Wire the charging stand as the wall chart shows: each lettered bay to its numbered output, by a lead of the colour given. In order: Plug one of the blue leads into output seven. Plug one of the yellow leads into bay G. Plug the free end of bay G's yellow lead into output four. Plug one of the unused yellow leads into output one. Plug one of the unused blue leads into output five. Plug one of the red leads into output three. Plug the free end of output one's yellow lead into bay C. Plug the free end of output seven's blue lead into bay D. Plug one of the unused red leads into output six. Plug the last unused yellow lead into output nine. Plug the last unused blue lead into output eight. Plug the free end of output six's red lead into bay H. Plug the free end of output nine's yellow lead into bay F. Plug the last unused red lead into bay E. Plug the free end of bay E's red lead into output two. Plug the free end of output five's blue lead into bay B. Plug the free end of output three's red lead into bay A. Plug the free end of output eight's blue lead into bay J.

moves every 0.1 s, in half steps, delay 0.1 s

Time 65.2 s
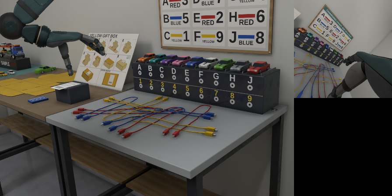C516 R448541504543588519584454527096t515488623i521606624m504606625e462445505

hold
B500500497
B500500490
B500500479
B500500468
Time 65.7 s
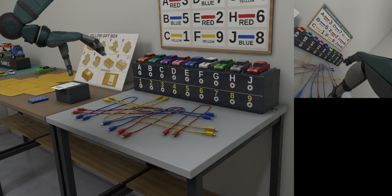C516 R448541503543588518585453526096t515488623i521606624m504606625e462445504

R501500498 B500500459
B500500450
B500500441
B500500433
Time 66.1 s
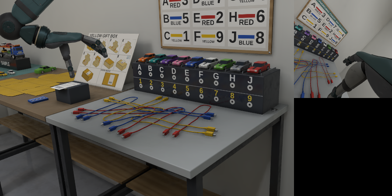C516 R452541493545588512587454514096t515488623i521606624m504606625e465445493

R501500498 B500500427
B500500422
B500500418
R500500500500500500500 B500500415
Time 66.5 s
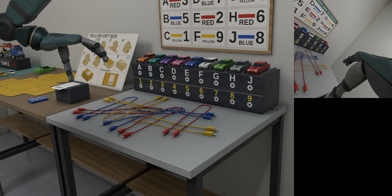C516 R454541474547588502588454496096t515488623i521606624m504606625e468445473

B500500415
B500500416
B500500417
B500500420
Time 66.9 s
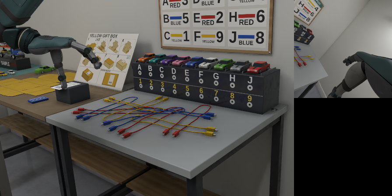C516 R453541454546588491585454475096t515488623i521606624m504606625e465445449

B500500424
B500500430
B500500436
B500500445
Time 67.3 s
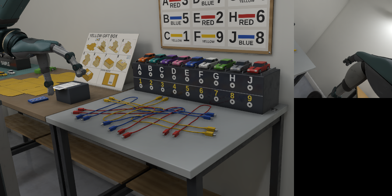C516 R447541436543588482578454457096t515488623i521606624m504606625e458445429

B500500454
B500500463
B500500473
B500500484
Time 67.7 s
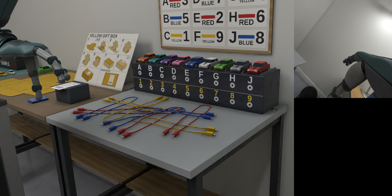C516 R442541426540588476572454448096t515488623i521606624m504606625e451445417

R501500502 B501500496
B505500509
B511500525
R502500499500500500500 B519501540
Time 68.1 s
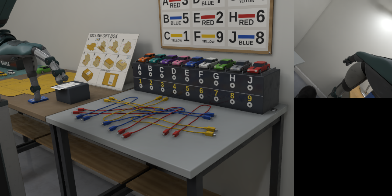C516 R442541426540588476571453447096t515488623i521606624m504606625e451445415

B526501554
R503500501 B531502563
B534502571
B537503576
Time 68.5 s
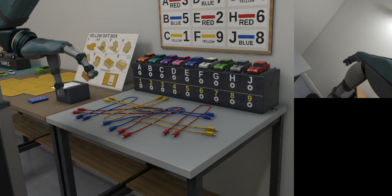C516 R456541431543588482578453458096t515488623i521606624m504606625e466445422

B538503577
B536503574
B533502567
B529502559
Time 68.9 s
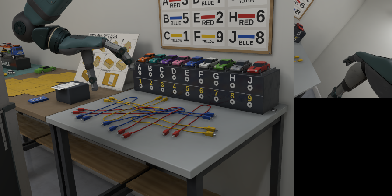C516 R478541445546588493586454478096t515488623i521606624m504606625e487445437

B524501548
B517501535
B509501519
B503500510
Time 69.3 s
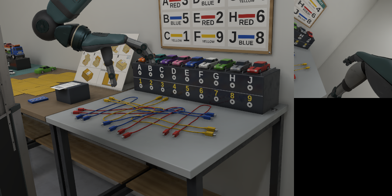C516 R488541454547588499588454489096t515488623i521606624m504606625e500445448

R496500498 B500500513
B501500527
R502500500 B502501542
R502500502 B502501554
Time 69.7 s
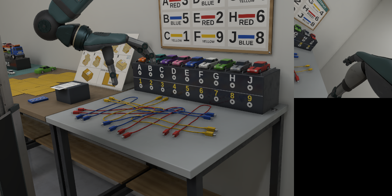C516 R488541459547588501588453493096t515488623i521606624m504606625e501445453

R500500502 B503501564
B503501572
B504501577
B503501579
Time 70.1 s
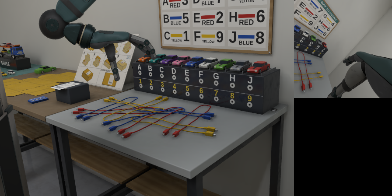C516 R488541475546588510588453510096t515488623i521606624m504606625e502445470

R499500502 B504501577
B503501573
B503501566
R500500500500500500500 B502501556
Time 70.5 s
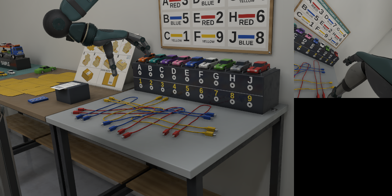C516 R484541493542588520584453529096t515488623i521606624m504606625e498445492

B502501545
R501500498 B501501531
B501501517
hold
